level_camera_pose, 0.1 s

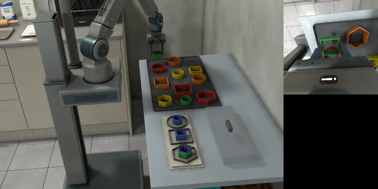R 42 868 1889, 0 100 -1, 100 0 5, 55. Base. Camera 949, -3 52 85, 100 6 0
R510717722500600499600500505055 B500500500

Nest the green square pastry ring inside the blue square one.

R512713712500600499600500505052
